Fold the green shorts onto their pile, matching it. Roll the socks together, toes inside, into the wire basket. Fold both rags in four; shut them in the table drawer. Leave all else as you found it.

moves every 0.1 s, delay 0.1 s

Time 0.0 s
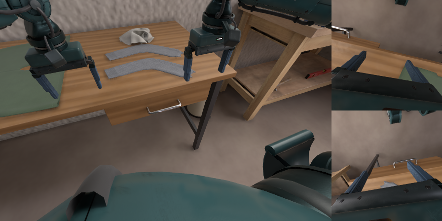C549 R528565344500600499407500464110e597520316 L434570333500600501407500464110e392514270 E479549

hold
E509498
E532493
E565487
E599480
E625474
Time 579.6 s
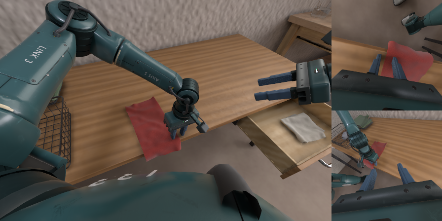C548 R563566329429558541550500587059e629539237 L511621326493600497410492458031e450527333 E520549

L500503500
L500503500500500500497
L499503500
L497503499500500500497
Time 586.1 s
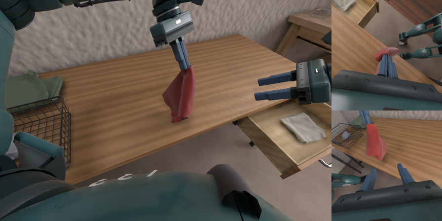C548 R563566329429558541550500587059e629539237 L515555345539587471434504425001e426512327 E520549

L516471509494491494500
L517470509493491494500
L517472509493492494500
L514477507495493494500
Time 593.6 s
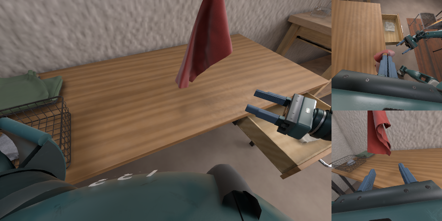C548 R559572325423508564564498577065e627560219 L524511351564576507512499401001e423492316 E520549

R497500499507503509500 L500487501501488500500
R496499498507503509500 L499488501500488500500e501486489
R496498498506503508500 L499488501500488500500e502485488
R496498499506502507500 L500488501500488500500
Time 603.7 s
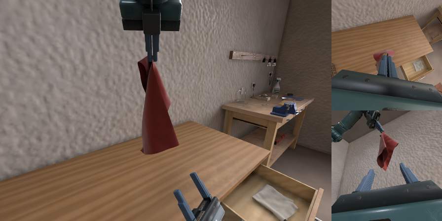C517 R512576331450424542565499576071e570622240 L491493349495576564600500508001e436479273 E506517

hold
hold
hold
hold
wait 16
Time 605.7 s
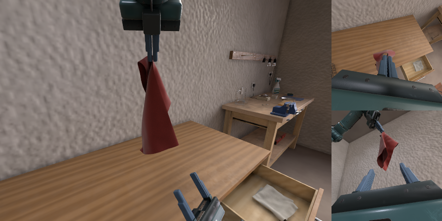C517 R512576331450424542565499576071e570622240 L491493349495576564600500508001e436479273 E506517

hold
hold
hold
hold
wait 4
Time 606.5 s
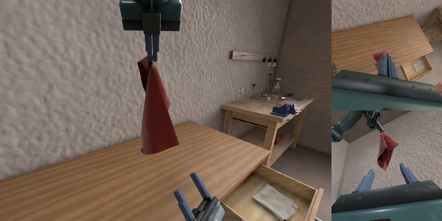C517 R512576331450424542565499576071e570622240 L491493349495576564600500508001e436479273 E506517

hold
hold
hold
hold
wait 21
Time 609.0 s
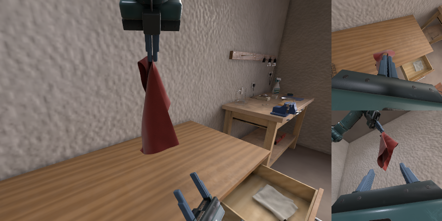C517 R512576331450424542565499576071e570622240 L491493349495576564600500508001e436479273 E506517

hold
hold
hold
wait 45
R497498501500498501500
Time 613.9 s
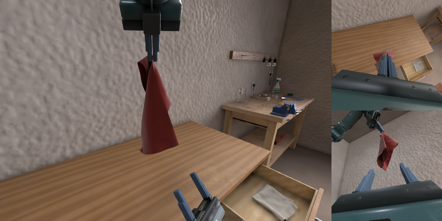C517 R512576331450424542565499576071e570622240 L491493349495576564600500508001e436479273 E506517

R494496503501495502500
R491493505501491503500
R489491506501488504500
R487490506502487504500
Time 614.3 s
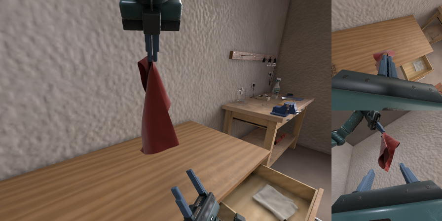C517 R509574333450422537558501581071e569622244 L491493349495576564600500508001e436479273 E506517

R487490506502487504503
R487489506502487504500
R488489506501487503500
R488490506502488503500
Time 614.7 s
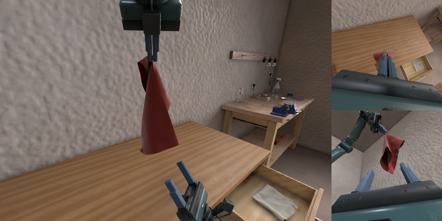C517 R503570335449418525542501591074e567619254 L491493349495576564600500508001e436479273 E506517

R488490506502488504500
R487490506502487504500
R488490506501488504500
R491492505501490503500
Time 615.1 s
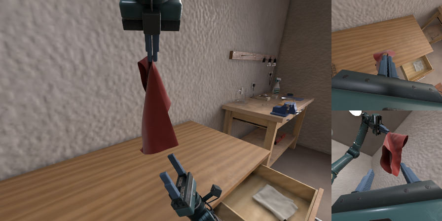C517 R498565338450414513524501597074e563614264 L491493349495576564600500508001e436479273 E506517

R493494503501493502500
R497497502501496501500
hold
hold
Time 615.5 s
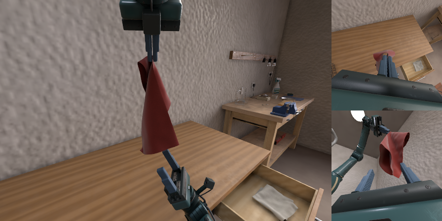C517 R496563339452413507515500599074e559611270 L491493349495576564600500508001e436479273 E506517

R500500500
hold
hold
hold
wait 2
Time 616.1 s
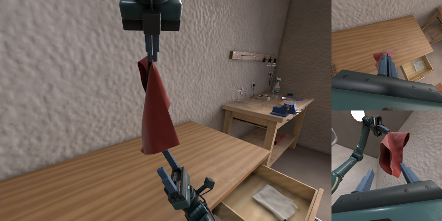C517 R496563339452413507515500599074e559611270 L491493349495576564600500508001e436479273 E506517

hold
hold
hold
hold
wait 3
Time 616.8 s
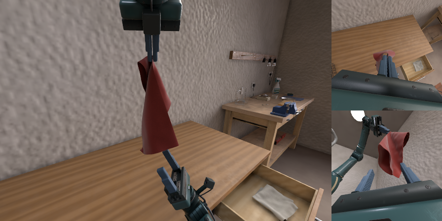C517 R496563339452413507515500599074e559611270 L491493349495576564600500508001e436479273 E506517

hold
hold
hold
hold
